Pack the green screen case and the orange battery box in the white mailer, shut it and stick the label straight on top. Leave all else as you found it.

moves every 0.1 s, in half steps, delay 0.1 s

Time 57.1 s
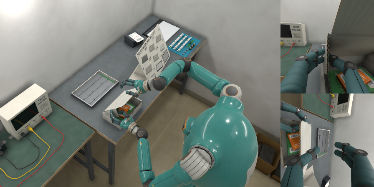C550 R504769493426560531445420523037t500472645i512527646m488526646e591752532 L489812480426506567568499574000t500502642i512488647m488487645e545825369

Lt500483489i500520492m500512494
Lt500488493i500515495m500508497
L498518500t500493497i500510497m500503499e508506500
L500522498t500496498i500508498m500501499e518510502
L500528498t500498499i500506499m500499500e522512501
R498500502 L500528498t500499499i500505499m500499500e522510503
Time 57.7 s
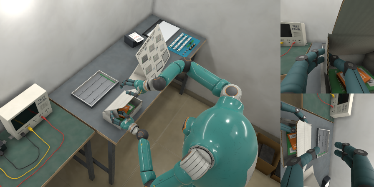C550 R504769493426560531445420523037t500472645i512527646m488526646e591752532 L489813479426506567568500574000t500503643i512487648m488486645e547826369

L500526498t500499500m500498501e518510500
L502518498t500501500e512506498
L502516498
Lt500501500m500499500
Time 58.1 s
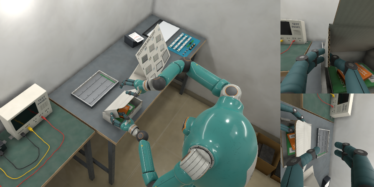C550 R504769493426560531445420523037t500472645i512527646m488526646e591752532 L490817479426507567568500574002t500505644i512487648m488485646e551828369

Lm500499500
L500504502
Lt500497499m500501499
Lt500490496i500514494m500508497
Lt500481489i500522489m500516493
Lt500477485i500527486m500519492
